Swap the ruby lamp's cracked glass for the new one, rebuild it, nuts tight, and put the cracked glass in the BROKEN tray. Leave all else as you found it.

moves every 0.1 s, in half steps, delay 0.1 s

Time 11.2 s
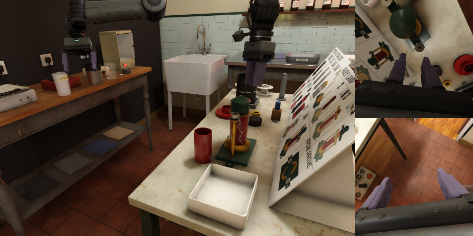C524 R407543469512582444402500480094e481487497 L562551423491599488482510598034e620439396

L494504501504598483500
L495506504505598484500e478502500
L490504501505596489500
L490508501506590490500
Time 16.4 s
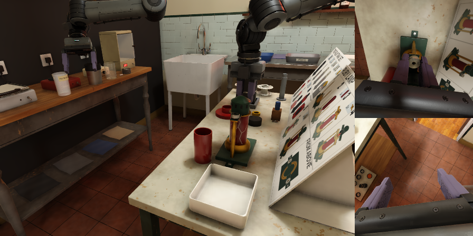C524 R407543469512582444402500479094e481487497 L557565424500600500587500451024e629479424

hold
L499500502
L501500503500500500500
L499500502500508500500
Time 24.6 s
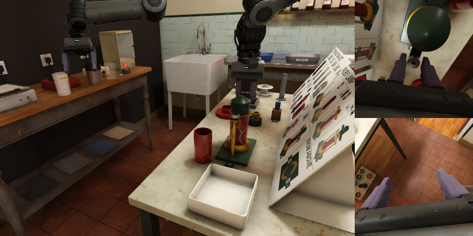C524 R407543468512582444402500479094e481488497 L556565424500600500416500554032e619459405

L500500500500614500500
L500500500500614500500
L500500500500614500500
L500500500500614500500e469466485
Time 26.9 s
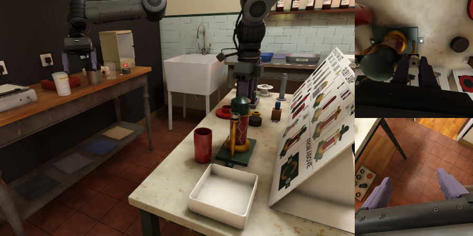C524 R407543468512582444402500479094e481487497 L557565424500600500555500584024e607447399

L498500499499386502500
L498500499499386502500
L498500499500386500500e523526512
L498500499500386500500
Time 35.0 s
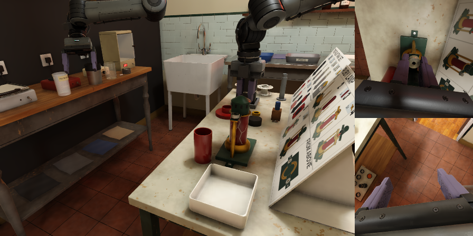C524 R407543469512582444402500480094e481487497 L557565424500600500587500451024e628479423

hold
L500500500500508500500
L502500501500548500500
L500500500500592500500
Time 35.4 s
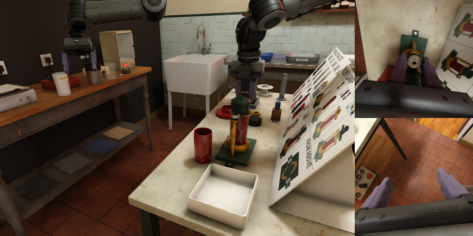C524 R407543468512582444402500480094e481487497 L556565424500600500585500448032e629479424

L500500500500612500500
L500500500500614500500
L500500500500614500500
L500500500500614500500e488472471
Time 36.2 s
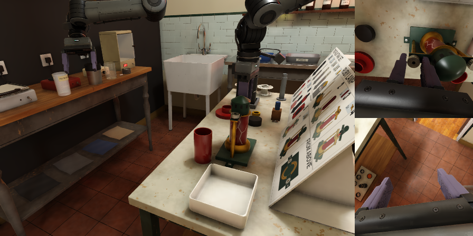C524 R407543468512582444402500479094e481487497 L556565424500600500427500431032e625468412

L500500500500614500500
L500500500500614500500
L500500500500616500500e479470477
L500500500500614500500
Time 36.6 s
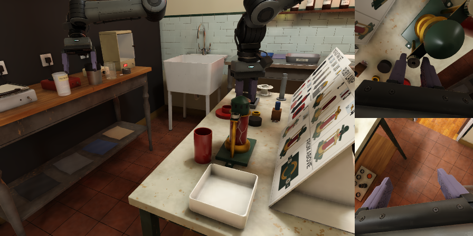C524 R407543468512582444402500479094e481487497 L556565424500600500400500502032e622464409

L498498499500614500500
L499500502500614500500
L500500500500614500500
L500500500500614500500
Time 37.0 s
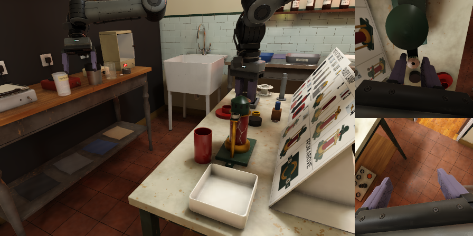C524 R407543468512582444402500480094e481487497 L556565424500600500438500579032e618458404

L500500500500614500500e473468483
L500500500500614500500
L500498500500614500500
L500498500502614501500
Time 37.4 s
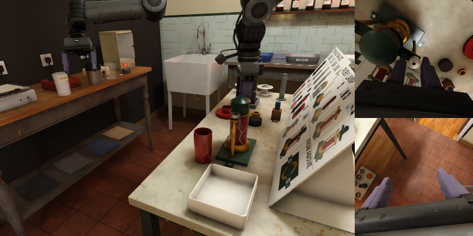C524 R407543468512582444402500479094e481487497 L556565424500600499532500595032e610450400

L500500500500614500500
L500500500500606500486
L500500500501564498500
L501500498500520500500
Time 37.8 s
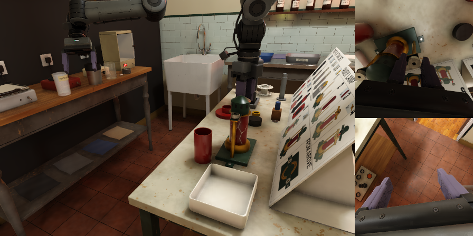C524 R407543468512582444402500480094e481487497 L556565424500600500587500550032e605444398

L500500500500502500500
hold
hold
hold
hold
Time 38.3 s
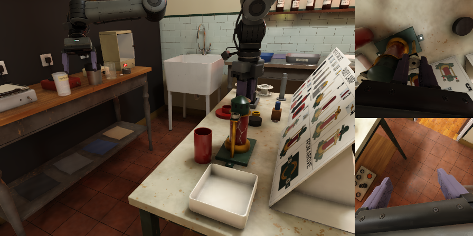C524 R407543468512582444402500479094e481487497 L557565424500600500587500549024e605444398

L497500501500452500490
L497500501500402500500
L497500501500386500500e530528509
L497500501500384500500
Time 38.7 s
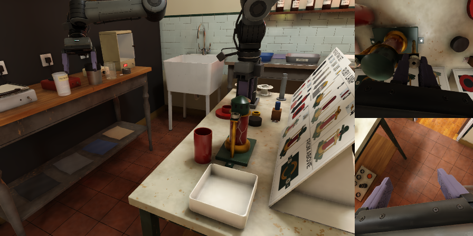C524 R407543468512582444402500479094e481487497 L557565424500600500555500583023e608447399

L497500501500384500500
L497500501499384502500
L497500501499384502500
L497500501500384500500
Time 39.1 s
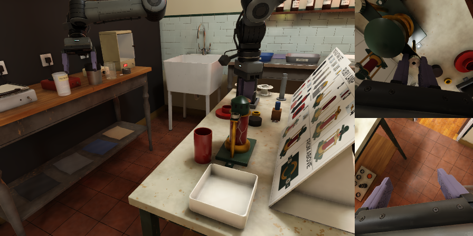C524 R407543468512582444402500479094e481487497 L557565424500600500461500592023e616455403

L497500501499384502500e522526514
L497500501499384502500
L498500499500384500500
L498500499500384500500
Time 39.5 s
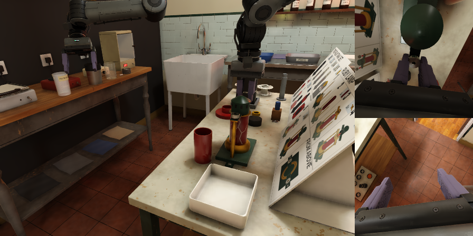C524 R407543468512582444402500479094e481487497 L557565424500600500408500538023e619460405

L498500499500384500500
L498500499500384500500
L498500499500384500500
L498500499500386500500e511520519
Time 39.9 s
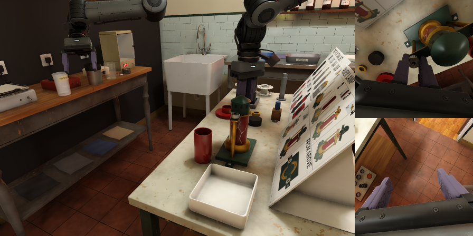C524 R407543468512582444402500479094e481487497 L557565424500600500412500452023e623466410

L498500499500386500500
L498500499500386500500
L498500499500386500500
L498500499500386500500
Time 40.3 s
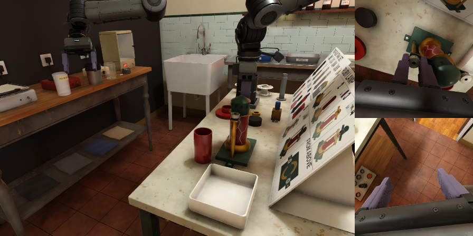C524 R407543469512582444402500480094e481487497 L556565424500600500481500402023e626471415

L500498500500386500500e506522520
L499498502500386500500
L500498500500386500500
L500498500500394500500
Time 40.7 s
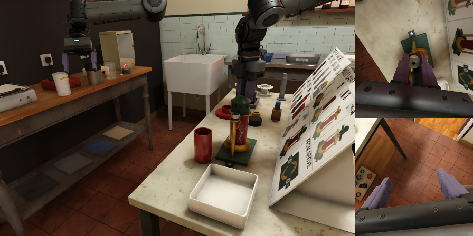C524 R407543468512582444402500479094e481488498 L556564424500600500564500423023e628476420

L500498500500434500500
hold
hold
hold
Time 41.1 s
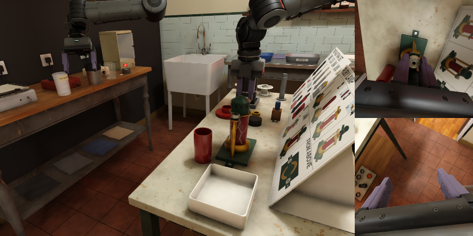C524 R407543468512582444402500480094e481488498 L556564424500600500589500454023e629479424

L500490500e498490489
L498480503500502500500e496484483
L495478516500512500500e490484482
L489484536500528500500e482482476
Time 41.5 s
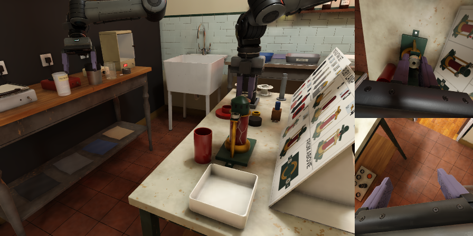C524 R407543468512582444402500480094e481487497 L556561424500600500588500453023e628478422

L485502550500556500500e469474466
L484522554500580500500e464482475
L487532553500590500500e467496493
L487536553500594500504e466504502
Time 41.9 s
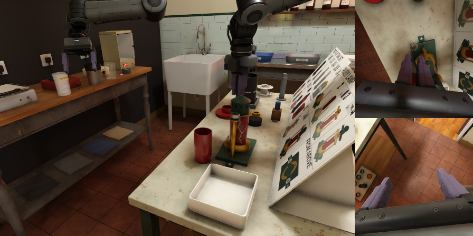C524 R407543468512582444402500479094e481487497 L553563435500600500556500417014e623473416

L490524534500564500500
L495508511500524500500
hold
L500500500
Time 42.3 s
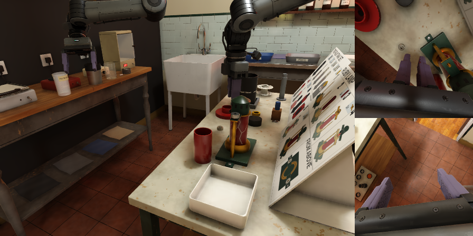C524 R407543468512582444402500479094e481487497 L551567441500600500521500402018e618474416

hold
L495512504501504506500
L489530510504512517500
L485544516508520529510
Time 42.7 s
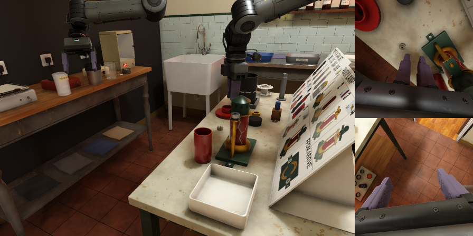C524 R407543468512582444402500479094e481487497 L550571442494600501517502401018e620474417

L482550517509528541500
L479550518508532550518
L478548517506532554500
L478546517502530556500
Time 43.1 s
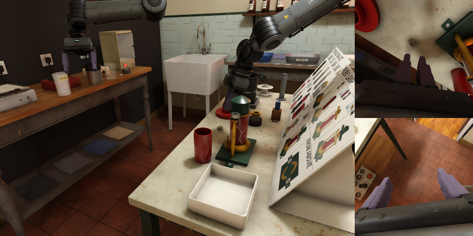C524 R407543468512582444402500479094e481487497 L545582446463592513492510401029e632475420

L478544517499528557500
L480544516496524550500e498526529
L483540515497518538500
L489530510498510525500
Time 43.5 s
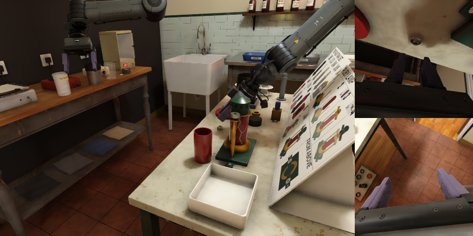C524 R407543468512582444402500480094e481487497 L541591450438576520473503404036e633479425

L497514505500504512500
hold
hold
hold
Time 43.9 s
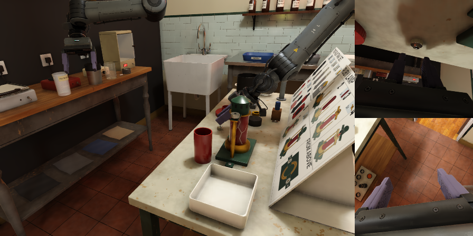C524 R407543468512582444402500480094e481487497 L540593451433571522469500405036e631482428

hold
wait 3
L501512498
L501524498
L500528500
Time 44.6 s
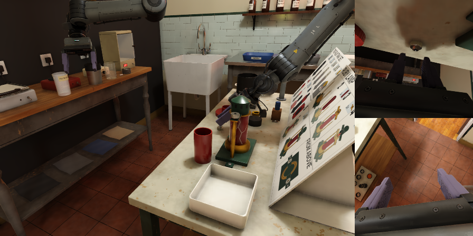C524 R407543468512582444402500480094e481487497 L541596450433571522469500405036e630484429

L500524500
L501518498
L500514500
L500510500
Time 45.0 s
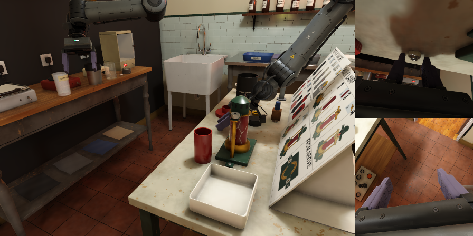C524 R407543468512582444402500480094e481487497 L541600450433571522469500405036e628485431

hold
L500502500
L500500500498500499482
L499500502
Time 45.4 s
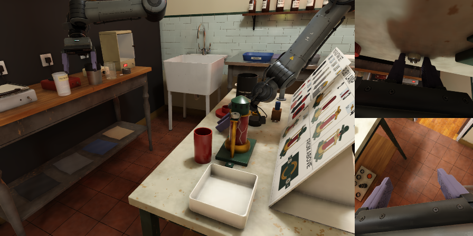C524 R407543468512582444402500479094e481487497 L541601450433571522470500405036e627486432

L500500500500500500500
L500500500
hold
hold
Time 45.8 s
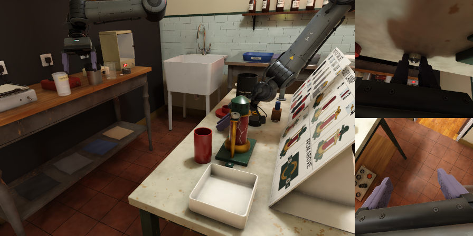C524 R407543468512582444402500479094e481487497 L541601450433571522469500405024e627486432

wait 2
L500488500500500500490
L500474500
L500450500
L501430503500504500500
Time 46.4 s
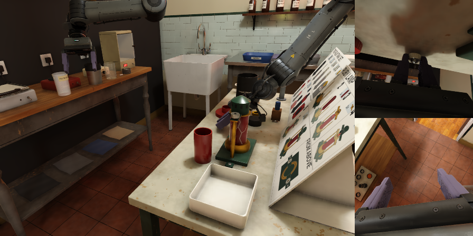C524 R407543468512582444402500480094e481487497 L541598450433571521470500405023e629485431

L501430506497522493500e514452445
L504442509492542483500
L505458510486564474500
L513474513479582470500
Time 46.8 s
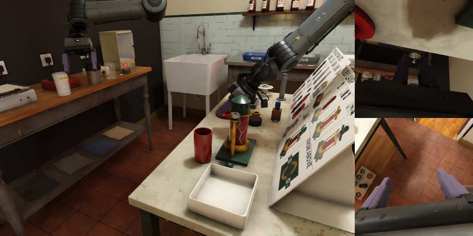C524 R407543468512582444402500479094e481487497 L541584452442576529455499411023e632475420

L513480509471588472500e381452448
L512484508466590476500e371454465
L511494509462590481500e371466486
L508506510461590487500e377476507
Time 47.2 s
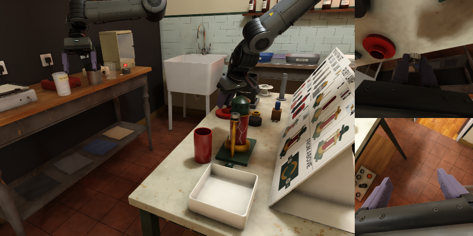C524 R407543468512582444402500480094e481487497 L544579454481591536410498457023e609465409

L505516508460590496500e399494523
L501522503458588502500e436516533
L501526503460588510500e470530533
L495524504463590517500e504536527
